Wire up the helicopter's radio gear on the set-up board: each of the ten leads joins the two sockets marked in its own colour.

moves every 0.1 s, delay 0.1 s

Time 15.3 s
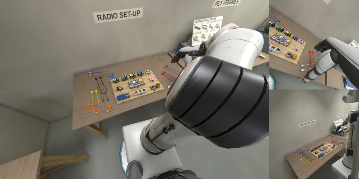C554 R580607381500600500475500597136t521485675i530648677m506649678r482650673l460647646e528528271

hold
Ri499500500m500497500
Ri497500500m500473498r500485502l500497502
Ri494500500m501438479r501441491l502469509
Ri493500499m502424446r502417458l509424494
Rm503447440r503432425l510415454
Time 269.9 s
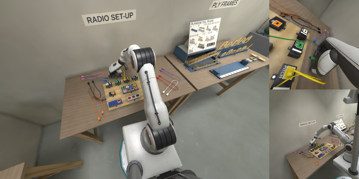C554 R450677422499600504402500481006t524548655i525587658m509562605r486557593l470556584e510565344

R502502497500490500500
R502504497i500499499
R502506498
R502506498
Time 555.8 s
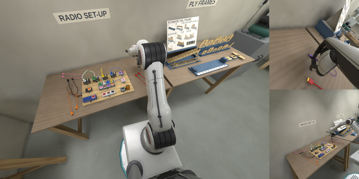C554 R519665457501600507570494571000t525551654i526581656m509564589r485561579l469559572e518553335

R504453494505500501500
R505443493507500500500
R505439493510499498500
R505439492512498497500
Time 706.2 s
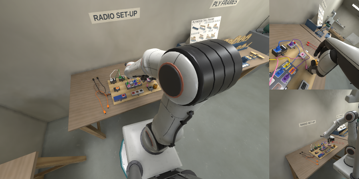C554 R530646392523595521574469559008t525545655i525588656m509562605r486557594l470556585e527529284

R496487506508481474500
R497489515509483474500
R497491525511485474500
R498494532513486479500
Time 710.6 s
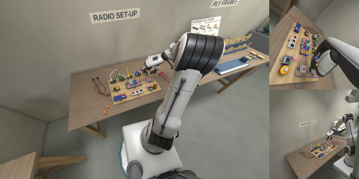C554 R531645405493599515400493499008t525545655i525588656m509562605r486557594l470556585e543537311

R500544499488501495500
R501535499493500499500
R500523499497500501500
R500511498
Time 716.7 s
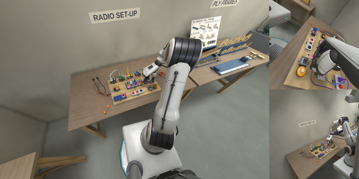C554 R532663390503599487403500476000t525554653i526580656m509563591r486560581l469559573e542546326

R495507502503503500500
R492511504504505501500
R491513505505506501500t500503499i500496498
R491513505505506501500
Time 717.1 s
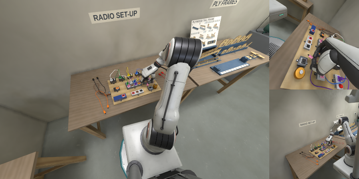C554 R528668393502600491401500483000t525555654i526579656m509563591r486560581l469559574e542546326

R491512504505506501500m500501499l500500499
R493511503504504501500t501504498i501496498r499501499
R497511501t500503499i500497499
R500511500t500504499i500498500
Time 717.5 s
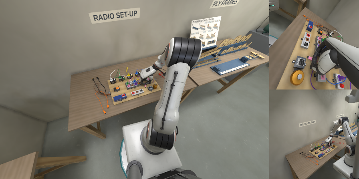C554 R525672395500600496401499488000t525557653i527575654m509564590r486561581l469559573e542546326

R500512500i500498500
R500513500500501498500t500504498i500497500
Rt501505498
Rr500500499l500501500
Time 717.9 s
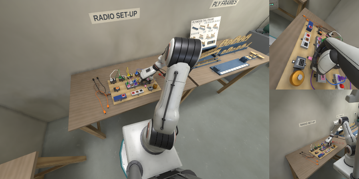C554 R525672395498600497401497489000t525557653i527574653m509564590r485561580l469559573e542546327

Rm500500499
hold
Rt500504498i500499500m500500501r500500501l501499501
Rt500498500i499505502m500500503r500498505l501500503
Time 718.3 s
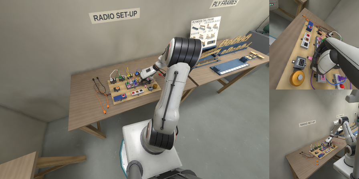C554 R525672395497600497401497489000t525557653i527574653m509564589r485561580l468559573e542546327

Rt500491501i498512503m499499508r501495508l501498506
Rt500489502i498514504m499498509r500498507l501497509
Ri497515506r500499504l501498505
Ri497516507m500500503r500500503
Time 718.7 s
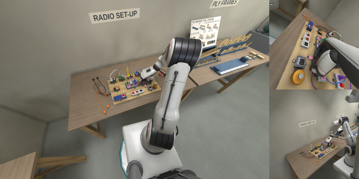C554 R525673395497600497401497489000t525548654i527577651m509562598r486557588l469556581e542546327

Ri497517508m500500503r500500503l500500503
Ri496518508m500500503r500500503
Ri496519509m500500503r500500503
Ri496520509m500500503l501499501
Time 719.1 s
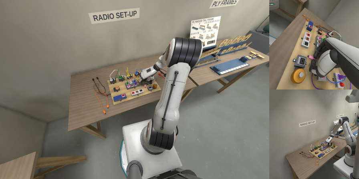C554 R526673395497600497401497489005t525546655i526583653m509562602r486557592l469556584e543546327

R496510499i496518509m500500503
R496509499i496519509m500500503r500500501
R496503499i496519509
R495495499i496520508
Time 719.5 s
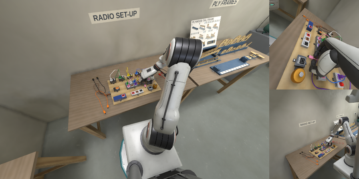C554 R526672395497600497401497489007t525546655i525586657m509561605r486557594l470555585e542546327

R494488503i496518506
R494483511
R496484518i498506501
R498491520i500497499
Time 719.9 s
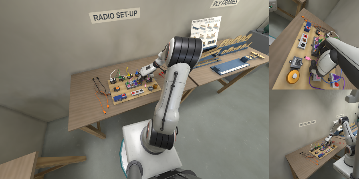C554 R525665400500600497401500489016t525546655i522604663m509561606r486557594l470555585e541545326

R499497515i501493498
R499499507i501491497
Ri501491496
Ri501492496
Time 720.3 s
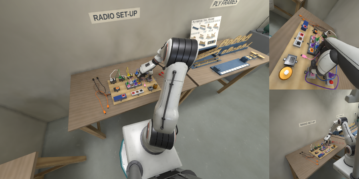C554 R524665404500600496401500489011t525546655i524594659m509561606r486557594l470555585e541547328

Ri501493497
Ri501494498
Ri500496499
Ri500499500
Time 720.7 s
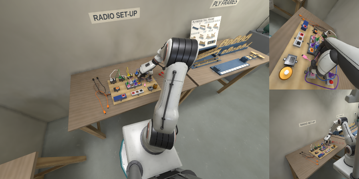C554 R524665404500600496401500489007t525546655i525587656m509561605r486557594l470555585e541547328

hold
Ri500501500
hold
R500501494501497500500
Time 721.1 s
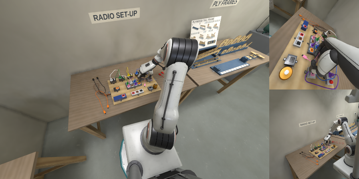C554 R524665404500600496401500489007t525546655i525588657m509561605r486557594l470555585e541547328

R500504484502490501500
R499508480503486501500
R500510483504486501500
R500511487503488501500
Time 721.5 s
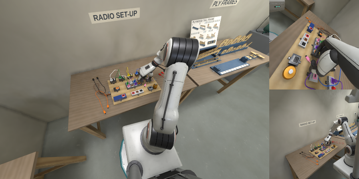C554 R524669397499600501404500471007t525546655i525588656m509561606r486557594l470555585e541546327

R500510490502491501500
R500511493501494500500
R500511496
R500510498500499500500
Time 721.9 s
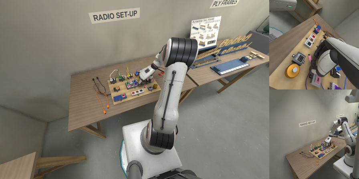C554 R524673394498600503407500462007t525546655i525587656m509561606r486557594l470555585e540547329

R500508498
R500505499
Rm500501500
hold
Rt500498502
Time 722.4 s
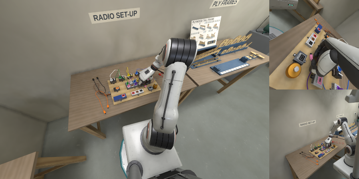C554 R524675394498600503408500462007t525547653i525588656m509562605r486557594l470555585e541548329

hold
R500501499t499491503i499505500
R500497499t499490503
R500495500t499490502
R500494500t500497500m499499500
R502495497499503499500t500502499i499501500
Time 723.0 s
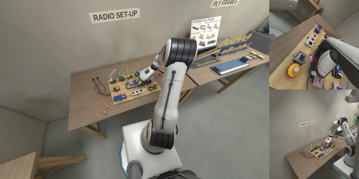C554 R524674394498600503408500462020t523537656i525592656m509562606r486557594l470555585e541547329

R506497493497506499500t501503499
R506501492497506499500t501503499m501500500
R504505495
R501506498500501500500
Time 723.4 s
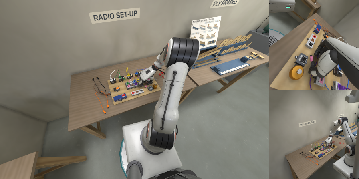C554 R526674392500600500405500468017t524540654i524593656m509562606r486557594l470555585e541546328

R500507499
R500506499m499500500
hold
Rt500500501
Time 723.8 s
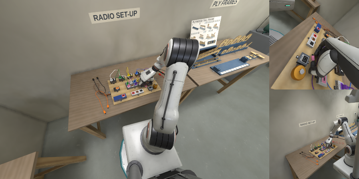C554 R527676392500600500405500469016t524540654i524593656m509562606r486557594l470555585e542547328

hold
Ri500500501
R500500499t500499502
R500495499m500501500
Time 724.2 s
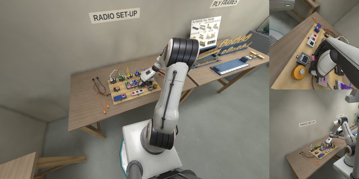C554 R527676392500600500405500469016t524540654i524593656m508562606r486557594l470555585e542547328

R500489499
R500483500
R499481502t500500499
R497481507
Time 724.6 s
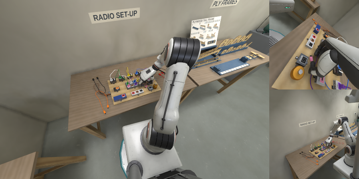C554 R527670392500600500405500469017t524539656i524594657m508562605r486557594l470555585e541545325

R496486512
R495491515m500499500
R495496512
hold
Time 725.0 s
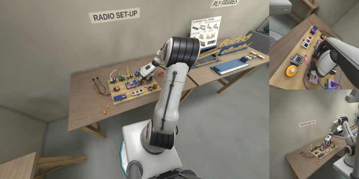C554 R524665398500600500405500468017t524539655i524594657m508562605r486557594l470555585e540546327

hold
R500499499
R500499500
R502499497499501500500
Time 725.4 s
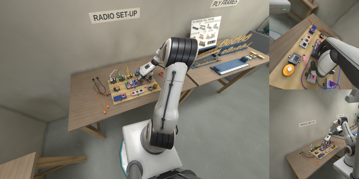C554 R524665399500600500405500469017t524539655i524594657m509561605r486557594l470555585e540546328

R505499489497503499500
R507501483497503499500
R507505481
R506510485
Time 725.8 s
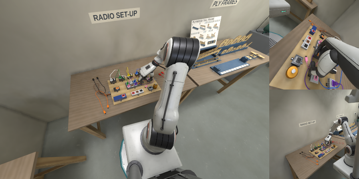C554 R526665395501600497404500471017t524539655i524594657m509561605r486557594l470555585e541545326

R503515492
R501517497
R500517499
R500513499
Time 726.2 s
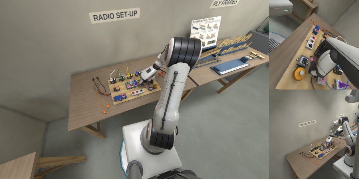C554 R528673391501600496404500472017t524539655i524594657m509561605r486557594l470555585e542546327

R500509499
R500505499
Rm500501500
hold
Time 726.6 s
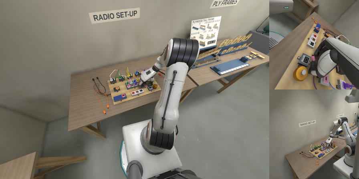C554 R527676391500600497404499472017t524539655i524593656m509562605r486557594l470555585e542547329

hold
Rt500505500i500495500
R500501499
R500499499
R500497499t500502500i500496501
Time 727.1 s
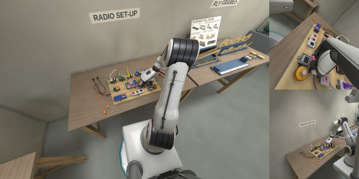C554 R527676391500600497404499472011t524544655i525590656m509562605r486557594l470555585e542547329

R500493499t500502500i501495500
R500489500t500502500i501495500
R500487500t500503500i501494500
R500486499t500504500i500495500
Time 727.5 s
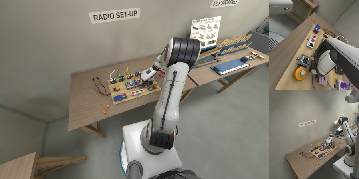C554 R527673391501600497404500472006t524546655i526585657m509562605r486557594l470555585e542546327

R500491499t500504500i500495500
R500497499t500504500i500494500
Rt500504500i501494500
Rt500504500i501494500
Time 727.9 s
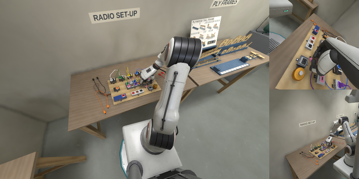C554 R527670391501600497404500472000t524551655i526579657m509562605r486557594l470555585e541545326

Rt500499500i499505499
Rt500492500i498513499
Rt500489500i498515500
Ri499510500
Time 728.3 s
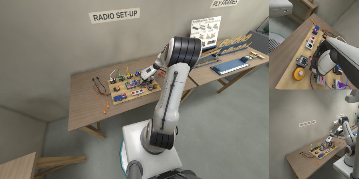C554 R527670391501600497404500472005t524548655i525585656m509562605r486557594l470555585e541545326

hold
hold
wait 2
R500500499500501500500
R500503498500502500500
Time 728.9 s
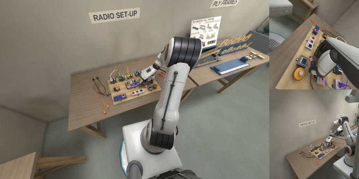C554 R527670391501600497404500472014t524542655i525592657m509562605r486557594l470555585e541545326

R500508498500503500500
R500511498500503500500
R500512498
R500509499
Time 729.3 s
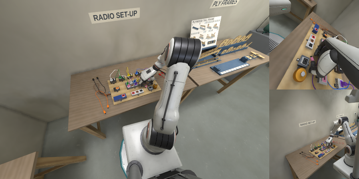C554 R527674390501600496403500475014t524542655i525592657m509562605r486557594l470555585e542546327

R500506499
R500503499
R500503499m500499500
hold
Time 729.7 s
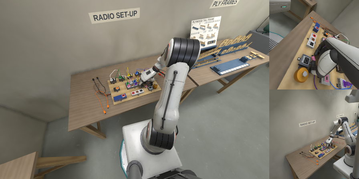C554 R527676391501600496403500476014t525542654i525592656m509562605r486557594l470555585e542547328

Rt499499501
Rt500503501i500498501
Rt500504501i500496501
Ri500495500
